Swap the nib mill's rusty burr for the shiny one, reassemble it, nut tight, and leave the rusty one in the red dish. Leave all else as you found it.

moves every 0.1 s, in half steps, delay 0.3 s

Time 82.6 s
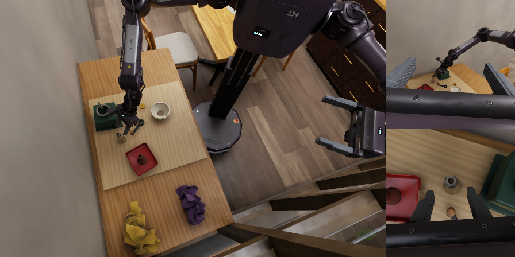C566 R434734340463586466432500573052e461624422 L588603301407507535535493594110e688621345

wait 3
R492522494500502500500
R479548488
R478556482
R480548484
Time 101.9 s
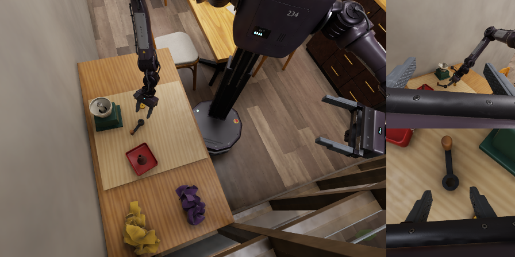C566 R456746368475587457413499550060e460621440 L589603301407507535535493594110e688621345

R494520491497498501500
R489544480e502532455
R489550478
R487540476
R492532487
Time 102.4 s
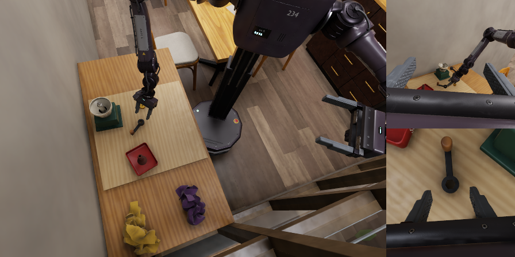C566 R455749367475586456413500549060e460623438 L589603301407507535535493594110e688621345

R496522492
R498510496
hold
hold
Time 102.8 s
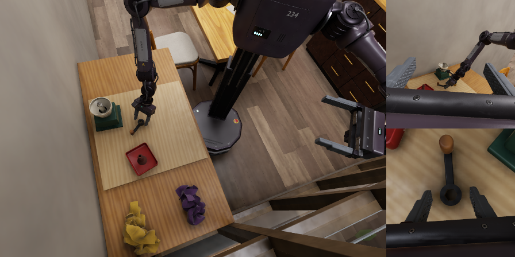C566 R452758362475586456413500549060e462630429 L588603301407507535535493594110e688621345

R501498503500500500460
R502498501500500500460
R502498501500500500460
hold
R501498503500500500460
R501498503500500500461
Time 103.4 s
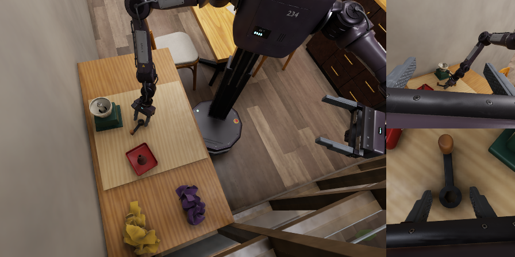C566 R452759362475586456413500549060e462631428 L589603301407507535535493594110e688621345

hold
hold
hold
hold
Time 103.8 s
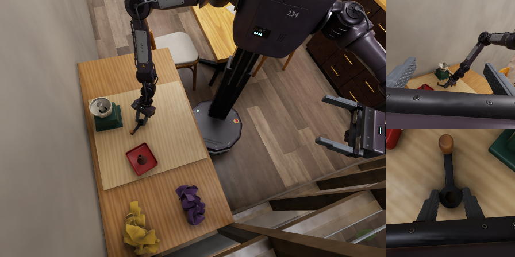C566 R452759362475586456413500549037e462631428 L589603301407507535535493594110e688621345

hold
R502470501500498500500
R501442503500496500500
R489422502503486499500
R478414504504474498500
R466406503505468496500
R459406503506468499500
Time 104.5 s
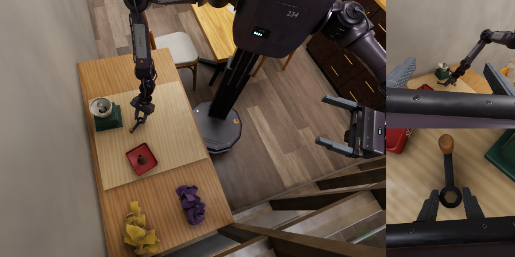C566 R452751362477587456411500547037e461627432 L588603301407507535535493594110e688621345

R455406505506468499500
R455406505506466499500
R451406505507466500500
R445412506507468500500
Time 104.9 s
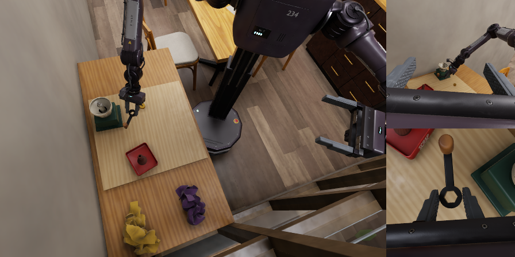C566 R443731363488589456403499524037e460615444 L588603301407507535535493594110e688621345

R429440507506468499500
R413472510507466500500
R407492508506468502500
R412498507506472502500
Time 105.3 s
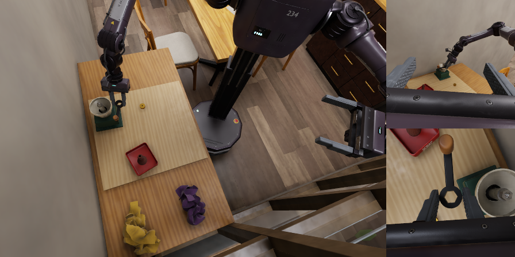C566 R431712364500591459400499499037e462610451 L589603301407507535535493594110e688621345

R435508506503478502500
R462518505502486501500e499520431
R483516507501494503500
R495502504501498503500
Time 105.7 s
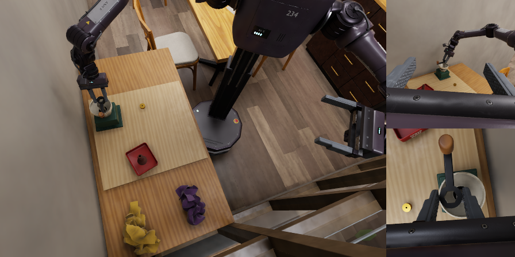C566 R412711365509593464403500476037e460616438 L588603301407507535535493594110e688621345

hold
hold
hold
hold
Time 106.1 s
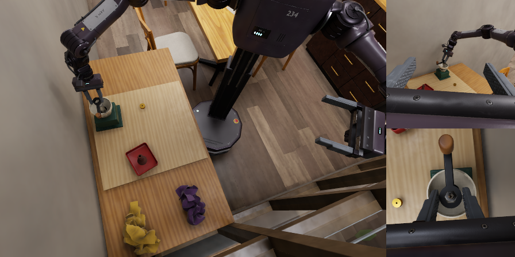C566 R408714365510593465404500471037e460618430 L589603301407507535535493594110e688621346

hold
R506496502
hold
R505496503
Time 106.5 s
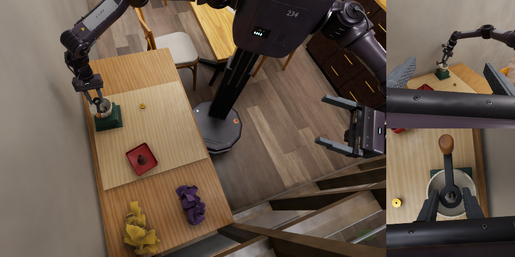C566 R408714365510593465404500471037e460618430 L588603301407507535535493594110e688621345

hold
hold
R503508499
R503516499
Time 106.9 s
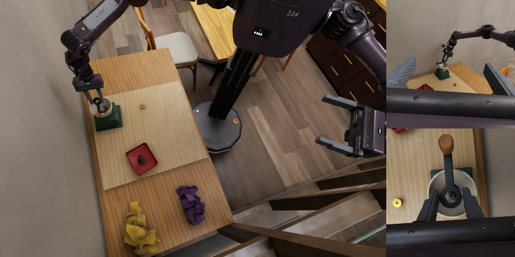C566 R408714366510593465404500471037e460618430 L588603301407507535535493594110e688621346

R504516501
R504512501
R503506502
R504504505
R503500507
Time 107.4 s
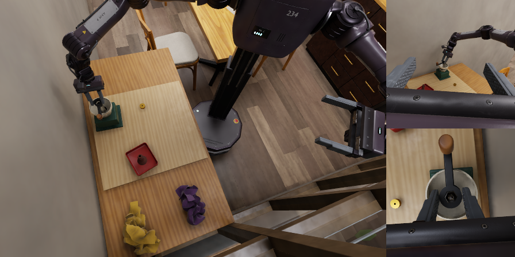C566 R408717365510593466404500471037e460619429 L588603301407507535535493594110e688621345

R502500508
R500498510
R499498512
R499500512499500502500
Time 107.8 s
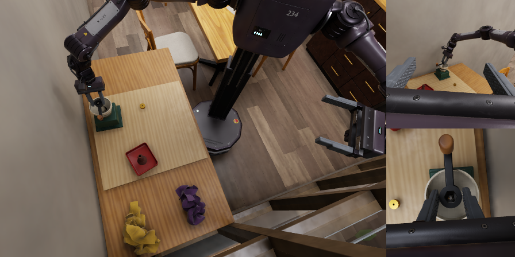C566 R408719366510593465404500471037e460620428 L589603301407507535535493594110e688621346

R499502512496502499500
R500504510489502498500
R502506508485500497500
R502504508489500498500
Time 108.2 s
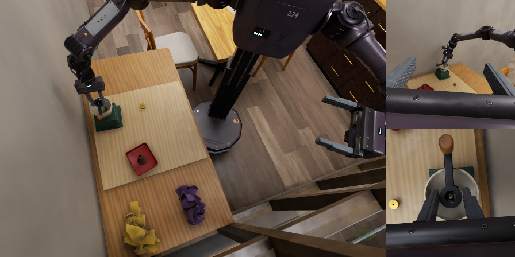C566 R408719366511593464404500471037e460620429 L589603301407507535535493594110e688621346

hold
hold
R501500506498500499500
R501504506494500498500
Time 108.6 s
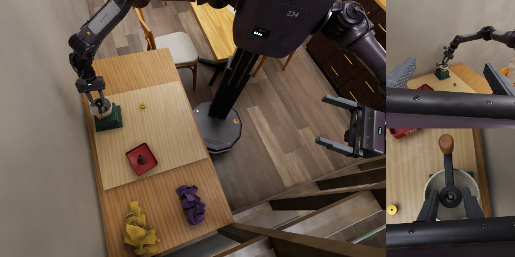C566 R408720366513588455404500472037e460621432 L588603301407507535535493594110e688621346

R502506504494500498500
R502504504497500501523
hold
hold
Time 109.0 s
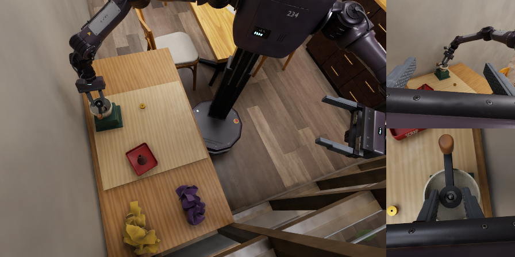C566 R408721366514587453404500472037e460622432 L588603301407507535535493594110e688621345

hold
hold
hold
hold
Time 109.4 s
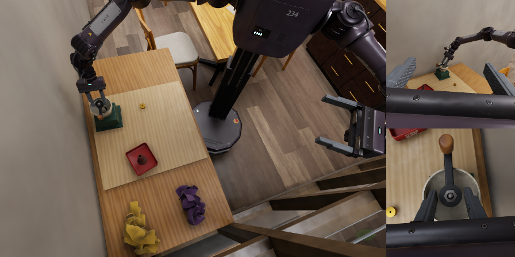C566 R408722366514586452404500472050e460622433 L588603301407507535535493594110e688621345

hold
hold
R500470517501500503492
R502448533503500509500
R524456539509500516500
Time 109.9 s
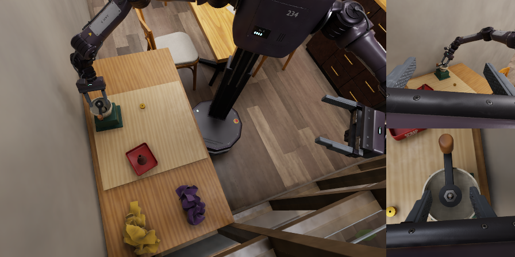C566 R408722366514586452404500471060e460622433 L588603301407507535535493594110e688621345

R553474536512500521500
R574486534517498524500
R589494533522496525500
R595514532525496520500
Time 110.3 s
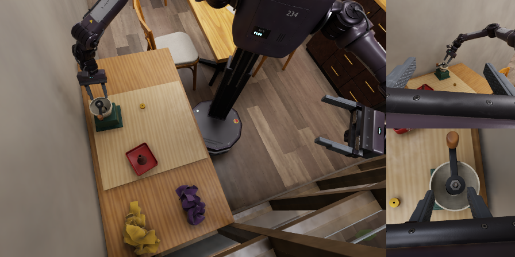C566 R411714372506589456404492471052e460615443 L588603301407507535535493594110e688621346

R587544529527494514500
R576570528529492508500
R565586525529492500500
R562592523527492497500
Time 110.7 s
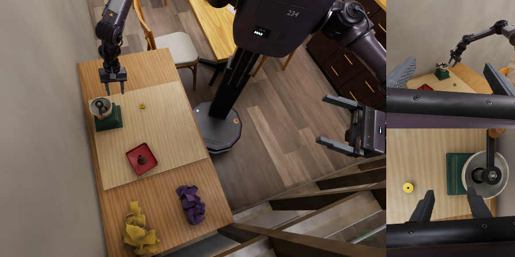C566 R429716380491595471408481467052e463607456 L589603301407507535535493594110e688621345

R562590523523492492500
R557580523518494488500
R548566519514494487500
R534544511508496491500
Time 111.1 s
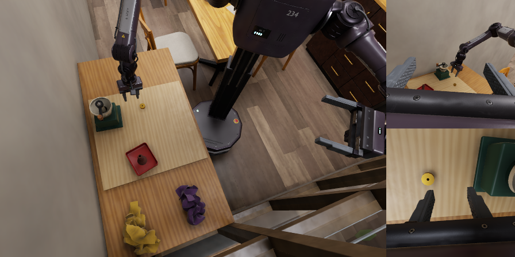C566 R443735385492599491410489458052e461613447 L588603301407507535535493594110e687621345

R515518506502498497500
hold
hold
hold
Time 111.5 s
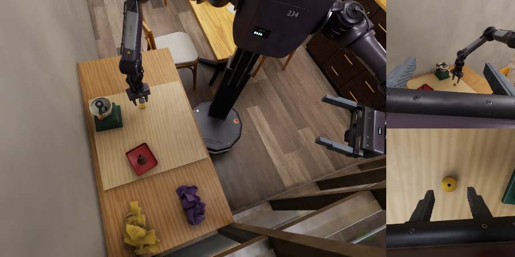C566 R452748388500600500411500454052e460621438 L588603301407507535535493594110e688621345

hold
hold
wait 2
R501518503
R502540504e502522470
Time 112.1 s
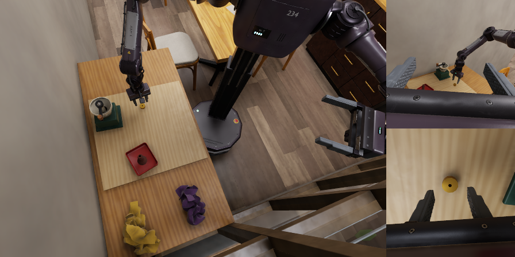C566 R452748388500600500411500454052e460622438 L588603301407507535535493594110e688621345

R503544502
R501534498
R502528504
R502520501500500500500
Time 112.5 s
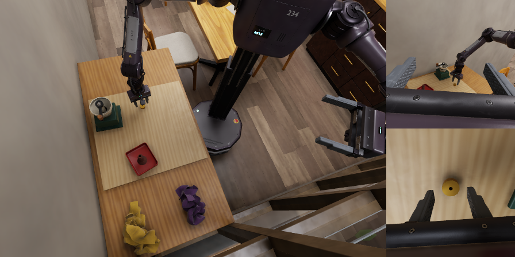C566 R452754389500600500411500454052e460624435 L589603301407507535535493594110e688621345

R502510504
R503502502
hold
R502498501500500500460
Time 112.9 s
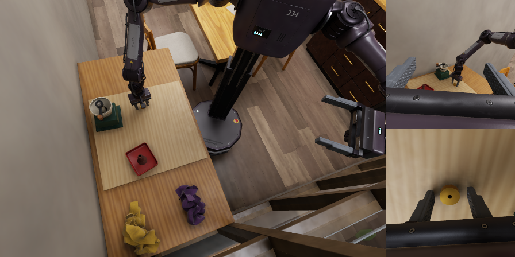C566 R452760388500600500411500454052e461628431 L588603301407507535535493594110e688621345

R502498501500500500460
R502498501500500500460
R502498501500500500460
R502498501499500502469
hold
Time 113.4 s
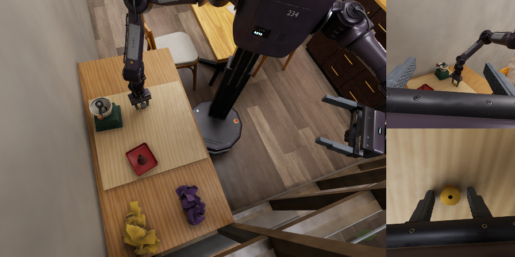C566 R452760389500600500411500454045e461628431 L588603301407507535535493594110e688621345

R502498501500500500500
hold
hold
hold
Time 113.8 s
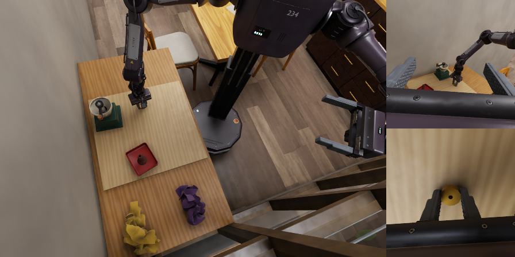C566 R452760388500600500411500454030e461628431 L588603301407507535535493594110e688621345

hold
R502470501
R497440501500498500500
R486420495500496500500
R475410490500494500500
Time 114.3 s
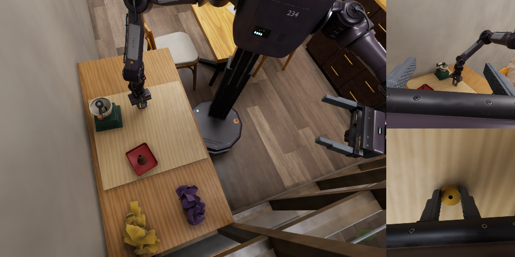C566 R452760388500600500411500454030e461628431 L588603301407507535535493594110e688621345

R464406485500492500500
R458406480500492500500
R454404478500492500500
R452404479500490500500
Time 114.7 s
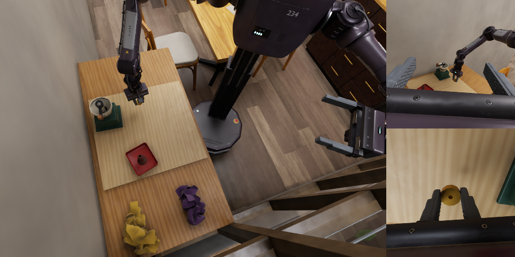C566 R448744387500600500413500451030e460620438 L588603301407507535535493594110e688621345

R450406478501490498500
R444414476500492500500
R432444468500492500500
R415474461502492501500
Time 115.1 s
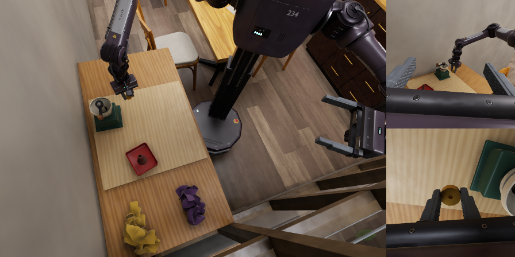C566 R438723382500600499416500445030e460614442 L588603301407507535535493594110e688621345

R416494459502492501500e501522403
R423502464500492500500e506514390
R437506471499494502500e514510398
R459514482e519514413
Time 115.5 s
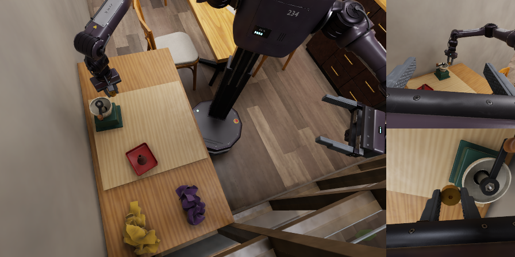C566 R422710375501600500420500440030e459616434 L589603302407507535535493594110e688621345

R478514492499498504500e514514441
R494506501501498503500
hold
hold
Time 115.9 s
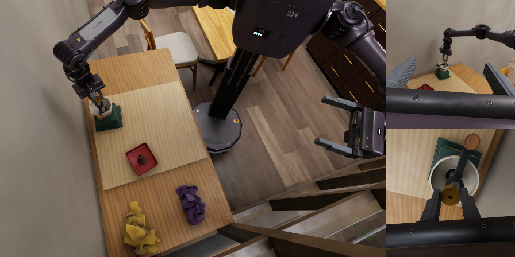C566 R408713367501600500422501437030e462619414 L588603301407507535535493594110e688621346

hold
hold
hold
R509498504
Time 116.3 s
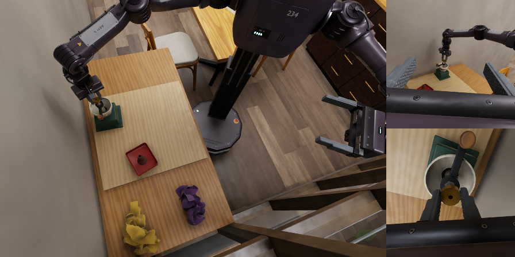C566 R407714367500600500423500436030e463620411 L588603301407507535535493594110e688621346

hold
hold
hold
hold
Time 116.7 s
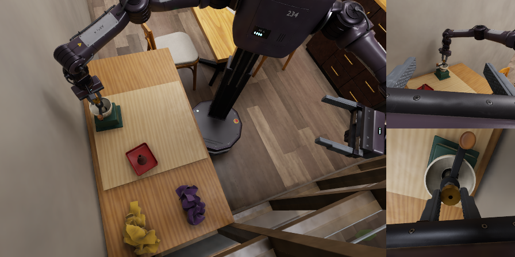C566 R407714367500600500423500436030e463620411 L588603301407507535535493594110e688621346

R503504502
R503512502
R505512503
R506508502e504502488
